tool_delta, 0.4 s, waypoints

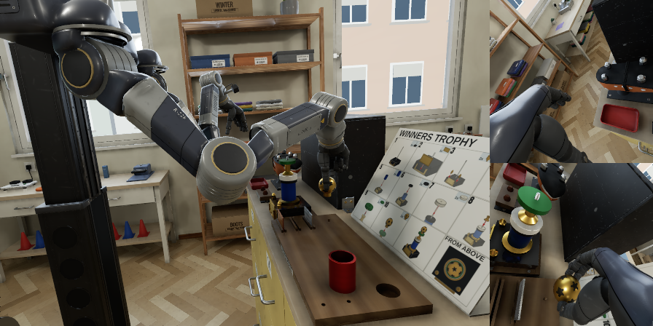R 216 227 746, 0 100 0, 39 0 92, 39, tips 15 19 124, 24 73 125, 6 72 125, -9 40 59, -21 39 54. L -42 101 1202, 0 100 0, -64 0 -77, 96, tips 15 12 123, 21 -106 124, 4 -106 125, -13 -107 122, -28 -104 102. Base. Camera 361, -1 20 98, 100 7 0

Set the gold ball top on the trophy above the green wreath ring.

R533518422501501475485t501521496i499489498m499490497r499501498l500501499 L500500500 B500500500
